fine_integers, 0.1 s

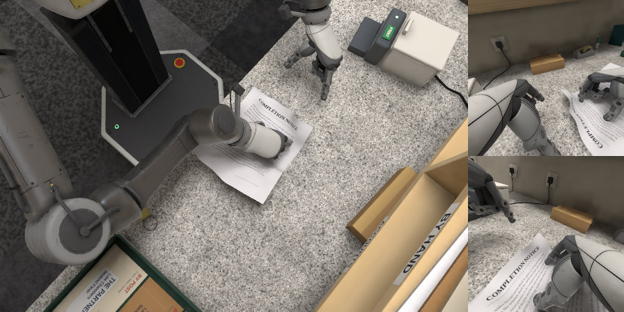R 512 33 16, -10 36 -93, 97 23 -2, 43, tips 12 8 134, 17 86 135, 7 47 79, -11 44 70. L 493 176 78, -2 -42 -91, -100 1 2, 71, tips 9 9 133, 17 -111 135, 7 -47 80, -11 -43 72. Camera 623 -233 953, -15 17 -97, 75 66 -1
51175,3253,1648,-17500,-22046,-3187,4261,1156,774,13400,1661,8595,13530,677,4713,7879,-1064,4382,7034,49268,17643,7811,19698,-19744,4222,7103,899,852,13320,1650,-11053,13481,672,-4689,8029,-1084,-4329,7154

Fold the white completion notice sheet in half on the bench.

52116,4229,1562,-16168,-22922,-2905,1895,1223,1962,13388,1734,7886,13527,675,4706,7645,-1064,4382,6734,49264,17631,7813,19694,-19743,4222,7066,949,839,13330,1651,-11068,13511,649,-4691,8049,-1059,-4322,7105
